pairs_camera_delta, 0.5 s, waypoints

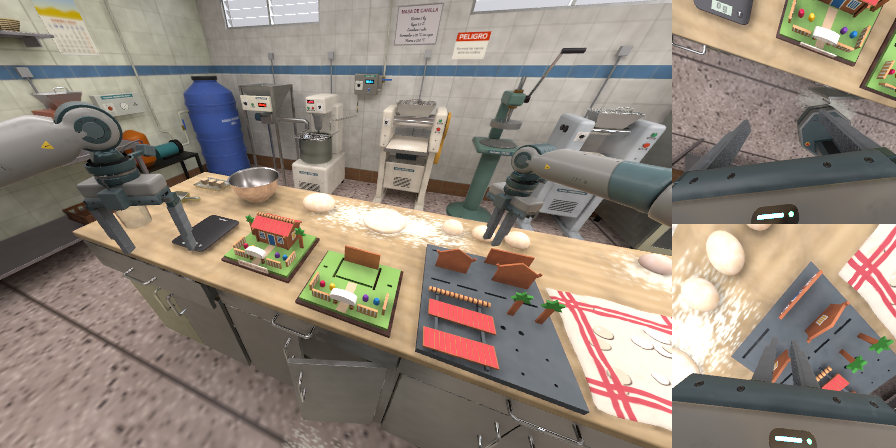R 496 47 712, 0 82 58, 20 57 -80, 24. L -410 50 521, 0 82 57, 100 -5 7, 128. Base. Camera 593, 0 -82 -58

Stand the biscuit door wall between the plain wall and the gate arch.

R: position x=+93 y=+30 z=+20 rotation rx=+0.1 ry=+27.5 rz=+19.0 | L: position x=+0 y=+0 z=+0 | base forward=+0 left=+0 turn_left=+0.0
